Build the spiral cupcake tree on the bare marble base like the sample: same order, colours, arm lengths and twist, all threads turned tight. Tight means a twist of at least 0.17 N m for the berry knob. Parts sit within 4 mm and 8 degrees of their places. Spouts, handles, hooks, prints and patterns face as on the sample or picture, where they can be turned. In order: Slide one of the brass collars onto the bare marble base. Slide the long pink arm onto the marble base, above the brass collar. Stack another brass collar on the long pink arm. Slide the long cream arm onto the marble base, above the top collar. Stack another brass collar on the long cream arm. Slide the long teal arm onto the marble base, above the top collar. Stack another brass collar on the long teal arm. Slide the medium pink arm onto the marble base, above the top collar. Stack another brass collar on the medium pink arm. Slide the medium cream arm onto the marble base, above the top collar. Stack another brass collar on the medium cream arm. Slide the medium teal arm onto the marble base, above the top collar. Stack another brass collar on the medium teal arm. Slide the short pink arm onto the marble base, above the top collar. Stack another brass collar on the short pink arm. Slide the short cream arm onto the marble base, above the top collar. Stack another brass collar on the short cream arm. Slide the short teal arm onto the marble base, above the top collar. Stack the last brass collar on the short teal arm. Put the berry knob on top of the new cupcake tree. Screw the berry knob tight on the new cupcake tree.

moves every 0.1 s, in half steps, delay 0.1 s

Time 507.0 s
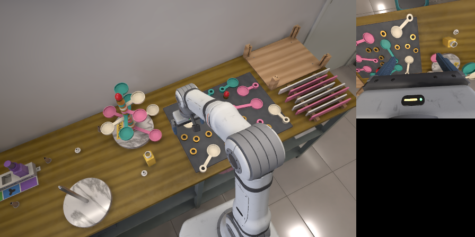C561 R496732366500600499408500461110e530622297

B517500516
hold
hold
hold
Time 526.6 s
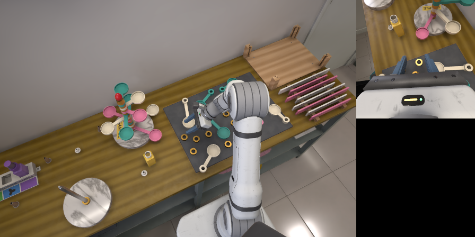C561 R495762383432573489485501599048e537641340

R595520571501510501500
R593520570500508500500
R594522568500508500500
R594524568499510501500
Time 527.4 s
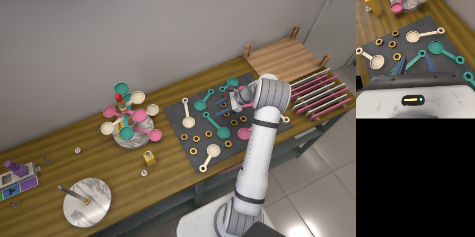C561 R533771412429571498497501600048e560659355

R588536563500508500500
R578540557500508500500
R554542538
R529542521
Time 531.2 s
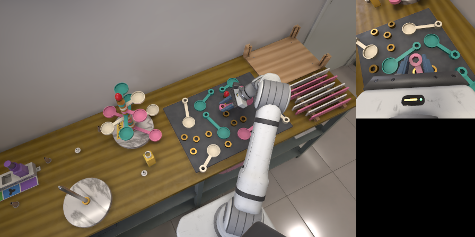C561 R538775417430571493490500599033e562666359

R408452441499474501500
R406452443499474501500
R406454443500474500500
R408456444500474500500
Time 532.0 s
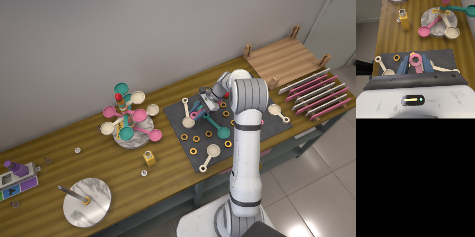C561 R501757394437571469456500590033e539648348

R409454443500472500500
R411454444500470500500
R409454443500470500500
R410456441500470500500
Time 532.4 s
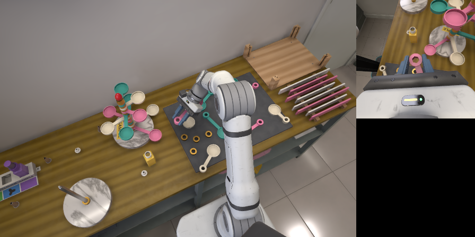C561 R480747381446571456437500578033e528642341

R412458440500470500500
R412460437499470501500
R410462436499472501500
R410464436499474501500
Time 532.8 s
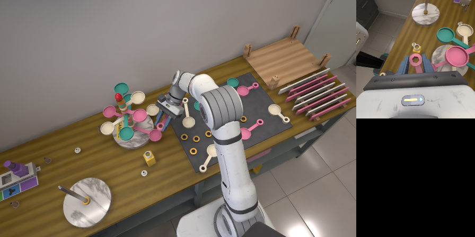C561 R462739368456571445422500563033e517639334

R410464436500474500500
R411466434500474500500
R411468434500476500500
R411468434499478501500
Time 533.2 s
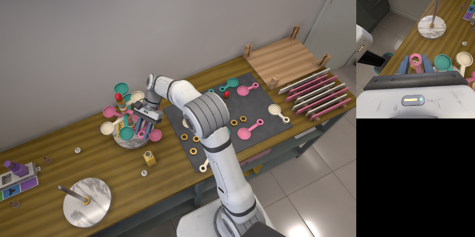C561 R444732355467571438412501548033e508638328

R411468434499478501500
R410470436499478501500
R411472434500478500500
R411472434501478501500
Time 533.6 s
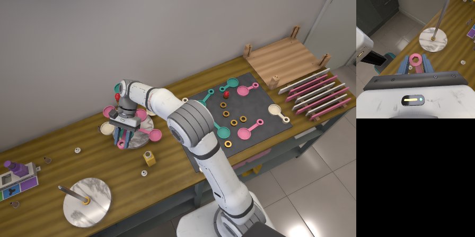C561 R429727344476571434406501535033e498640323

R411470434499478501500
R410472433499478501500
R410474433499478501500
R410474433500480500500
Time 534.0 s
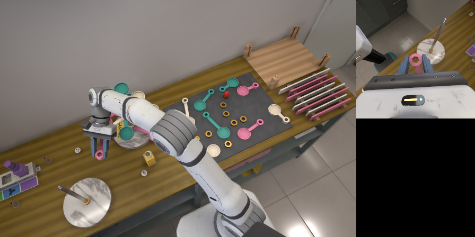C561 R409721329488571431402501518033e487644318

R413474433500480500500
R411478431499480501500
R411482431499480501500
R413486433499482501500
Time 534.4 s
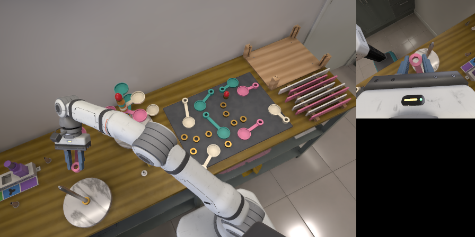C561 R393716317497571430400501506033e474652314

R422492438499484501500
R445508451499488501500
R468520466
R489520482
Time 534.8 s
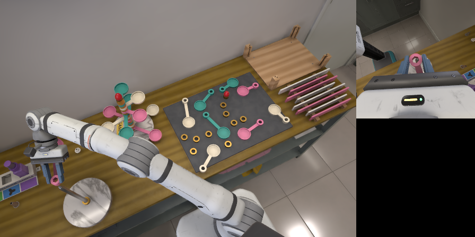C561 R377716304505571430400500493033e461666310

R498516493500500500500
hold
R500504500
hold
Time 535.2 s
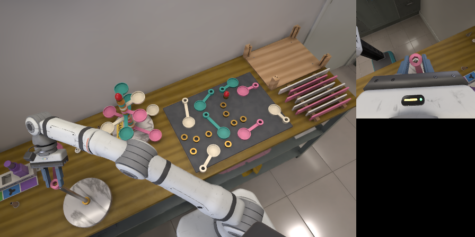C561 R377719303505571429400500493033e459668309

hold
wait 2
R501504499
R503508497
R503510497
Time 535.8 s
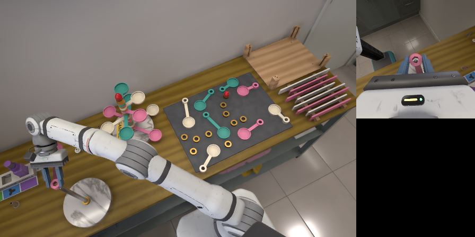C561 R377720302505571429400500493033e459667309

R503510497
R501512496
R500512497
R501512499
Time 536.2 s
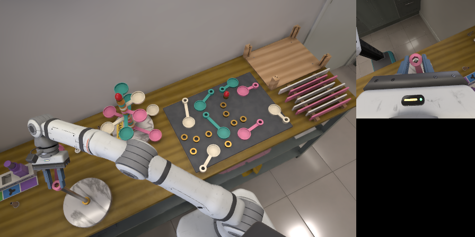C561 R377722302505571429400500493033e460667309

R500512500
R500512500
R500512500
R501512499
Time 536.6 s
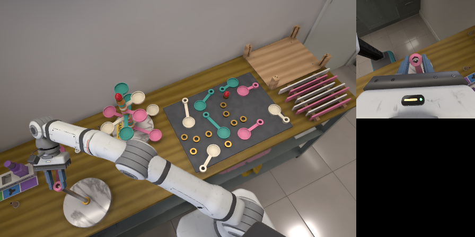C561 R377724302505571429400500493033e459668309

R501512499
R500512500
R500512500
R500510500
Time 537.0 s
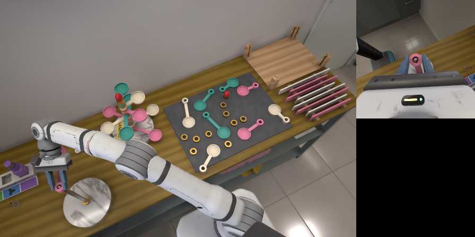C561 R377727302505571429400500493033e459668309

R500508500
hold
hold
hold
R500520500
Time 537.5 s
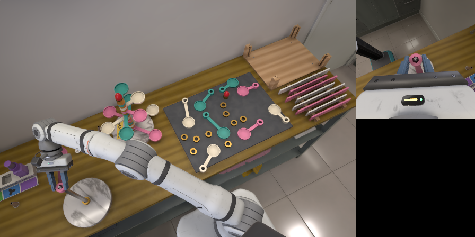C561 R377728302505571429400500493033e459668309

R499544501
R499572501
R499588501
R499596501
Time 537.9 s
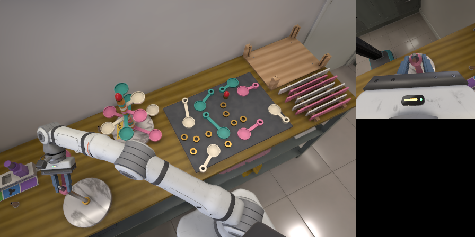C561 R377738302505570429400500493033e458671310

R499598501
R499596501
R499598501
R499598501
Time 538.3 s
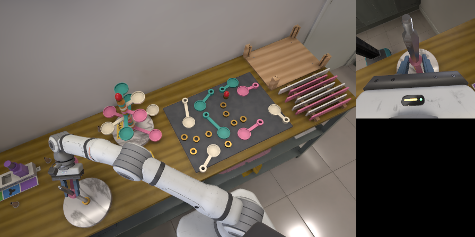C561 R377758302505570429400500493033e454679311

R499598501
R499596501
R499594501
R499578501
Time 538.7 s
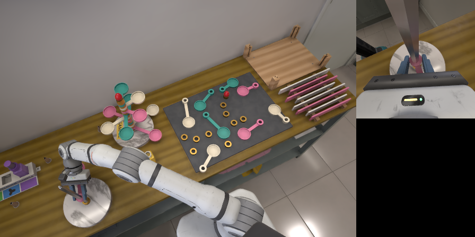C561 R377777302505570429400500493033e450690313

R499560501
R499536501
R499520501
hold
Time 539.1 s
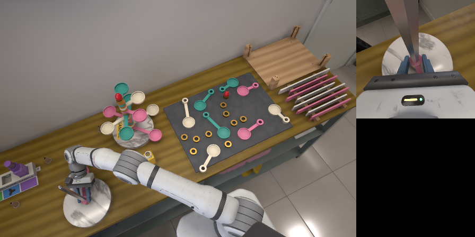C561 R377788302505570429400500493033e448699314

hold
R499500501500500500511
hold
hold
hold
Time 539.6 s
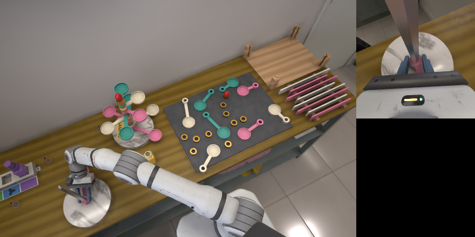C561 R377789302505570429400500493033e448699314

hold
hold
hold
R498490517
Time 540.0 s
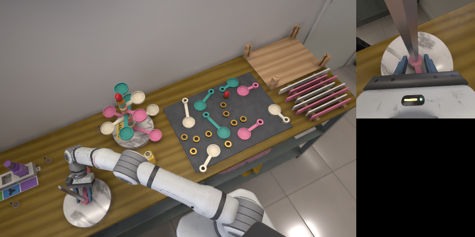C561 R377789302505570429400500493044e448699314

R498478536
R499464552
R504456555501502501504
R528446549503508500500
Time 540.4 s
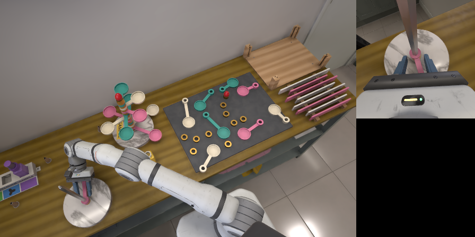C561 R377784309505570429400500493044e449700317

R558440544506512500500
R585442534507514501500
R598452526508516500500
R605464521508516500500
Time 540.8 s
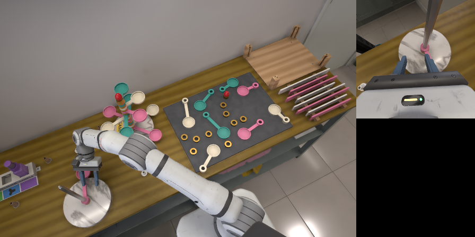C561 R389773317499573432400500502048e456683320

R606470520508516500500
R610474518507516498500
R610476515508516497500
R610478515508516497500
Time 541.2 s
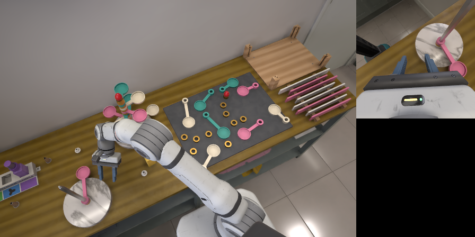C561 R410767321491577436401500514048e470661321

R609478517507516498500
R609478517505518497500
R610480518504520498500
R607484521504522498500
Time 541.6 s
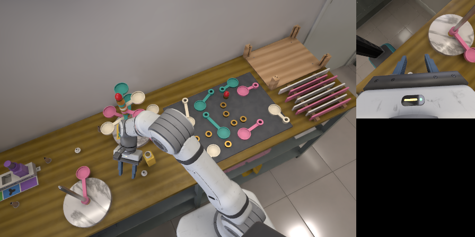C561 R432763324484580442403500526048e485646321

R608488527501522499500
R607494534499524499500
R603500541494524500500
R599510548493524502500
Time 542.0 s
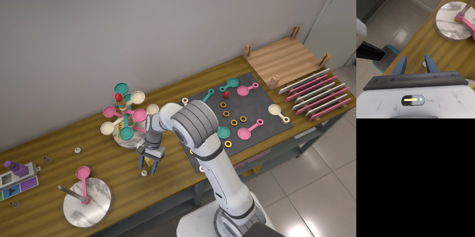C561 R450761329476580445408500539048e500638321

R594518554495522503500
R592526559495522503500
R590528562495520503500
R588532563495520503500
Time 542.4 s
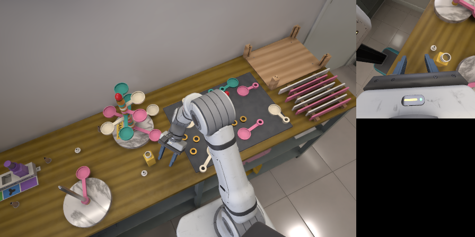C561 R472764341464576447417499555048e512638330

R586536563495518503500
R583540563493518505500
R580544564493518505500
R575550560495516503500
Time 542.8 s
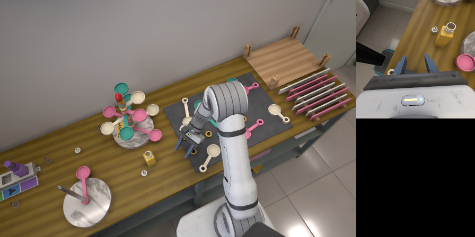C561 R487770352456573448424500565048e523644342

R564552552497514503500
R540550533499510501500
R519546517
R504534504
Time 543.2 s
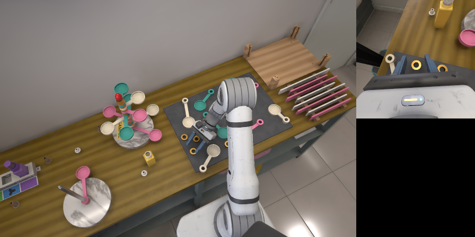C561 R500782362448570451431500572048e533654353

R500522500
hold
hold
R500500500
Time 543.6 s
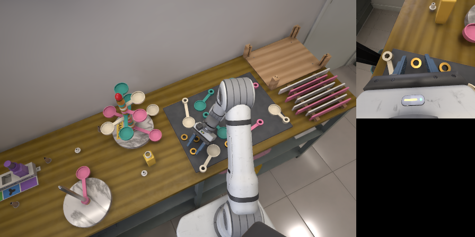C561 R500786363449570451431500572048e533658357

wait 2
R501514499
R501528499
R501538499
R501534501
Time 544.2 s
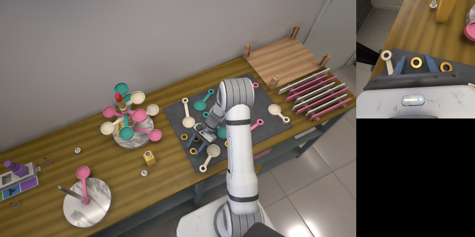C561 R500788362449571451431500572048e533660358

R500528500
R500518500500500500500
hold
R500502500
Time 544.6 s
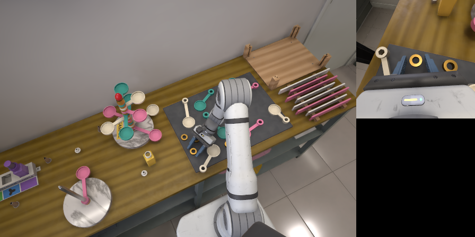C561 R500794363449570451431500572048e533665361

hold
R500500500500500500480
hold
hold
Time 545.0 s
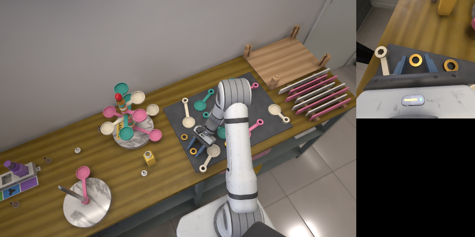C561 R500794363449570451431500572042e533665361

hold
hold
hold
R500500500500500500496
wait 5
R500478500
R499454499
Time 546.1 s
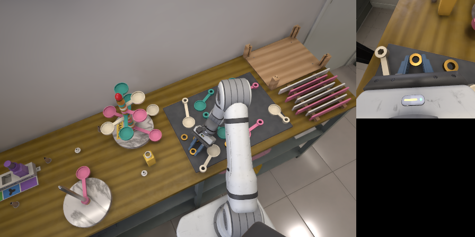C561 R500794363449570451431500572031e533665361

R481428491
R459420480500502500500
R436416470
R421420462500502500500
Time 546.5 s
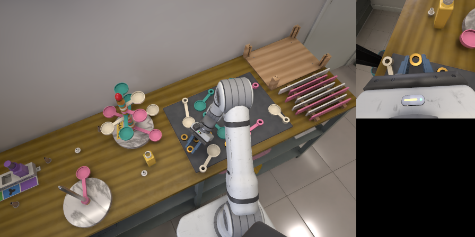C561 R496783361449571451431500573031e531655354

R413424459500502500500
R411428458500504500500
R411430458499504501500
R410430457499504501500
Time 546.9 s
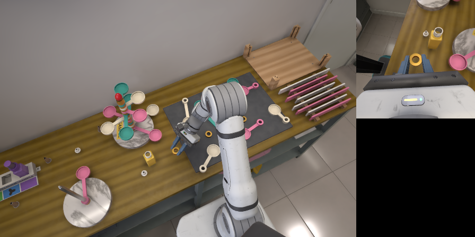C561 R478766352448571453433501574031e522643340

R408430458
R408430458499504501500
R408432458
R406436456499504501500
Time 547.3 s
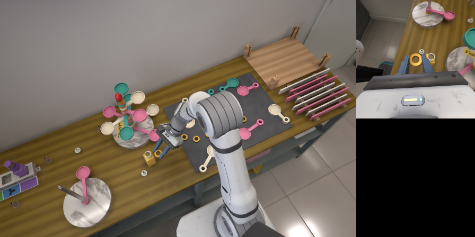C561 R460752344447571453434501575031e515635326

R404442454500504503500
R401446454
R401448454
R400448453499502501500
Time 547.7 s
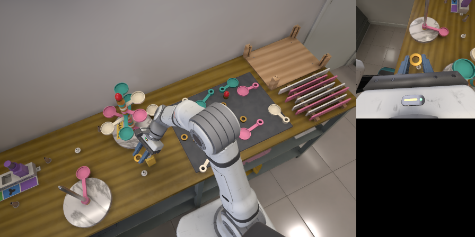C561 R440741335446571455436500577031e511630314

R400448453499504501500
R401450452
R401452452500504500500
R400452453
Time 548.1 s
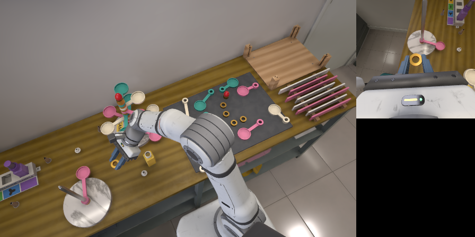C561 R421731325445570455437501578031e507628306

R400452453
R398454452499502501500
R398456452500504503500
R397458450
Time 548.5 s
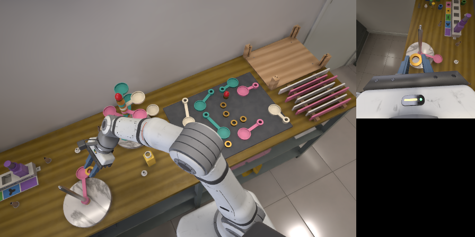C561 R400722315445571456438501579031e501629301

R400464450500502500500
R404474454500502500500
R426496466
R453512477
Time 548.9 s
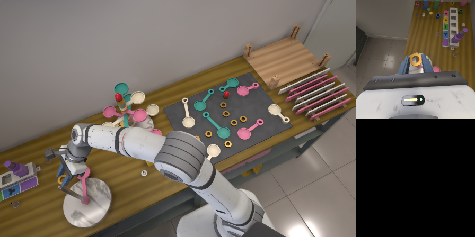C561 R381715305444571457440501580031e492633298

R481520488
R493516496
R499510499
hold
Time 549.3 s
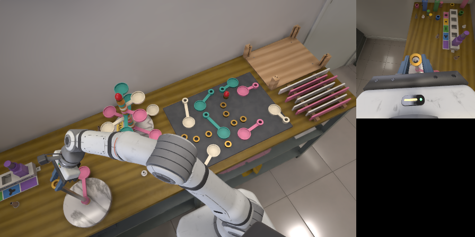C561 R377719303444571457440500580031e487636298

hold
hold
R500510497
R498520496
R498528496
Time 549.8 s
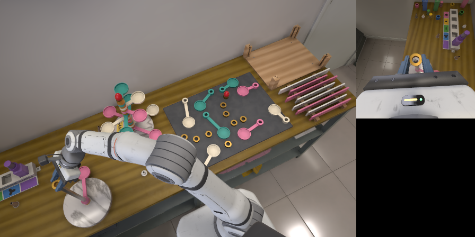C561 R376720303444571457440500580031e487636298

R499528499
R500528500
R500528500
R500532500
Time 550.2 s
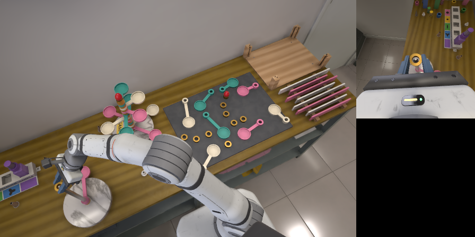C561 R376726302444571457440500580031e484637298

R500542500
R500562500
R500580500
R500592500
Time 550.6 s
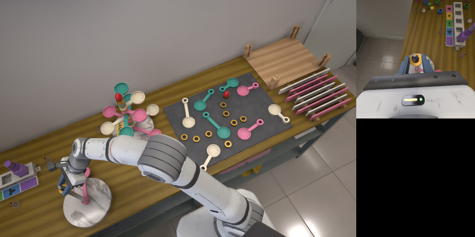C561 R376736302444571457440500580031e481640300

R500594500
R500594500
R500596500
R500594500
